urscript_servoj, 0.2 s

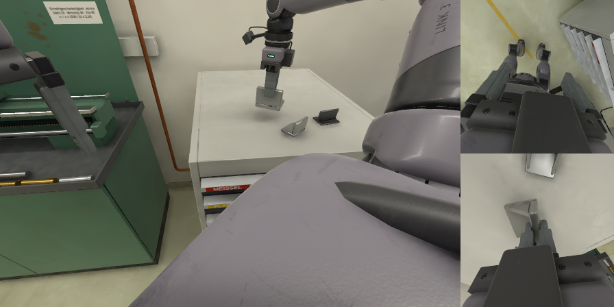R joints -8 131 -13 82 -45 77 -29, 370 -567 1099, 1 0 -100, -25 97 0, 13. L joints 130 2 -90 80 -50 97 -99, 340 -38 1202, 0 0 -100, 0 -100 0, 94. Torso joints 391. Camera 113 -67 1324, 48 -59 -65, -77 -64 0
servoj([-0.1444, 2.2918, -0.2348, 1.4374, -0.7874, 1.3374, -0.5099]) # right
rq_move(221) # right
servoj([2.2704, 0.0323, -1.5791, 1.3986, -0.8813, 1.6953, -1.7334]) # left
rq_move(0) # left
set_torso([0.391])

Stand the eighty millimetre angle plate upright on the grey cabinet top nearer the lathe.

servoj([-0.1158, 2.3355, -0.1699, 1.6001, -0.7937, 1.3029, -0.3475]) # right
rq_move(251) # right
servoj([2.2710, 0.0357, -1.5783, 1.4047, -0.8810, 1.6931, -1.7307]) # left
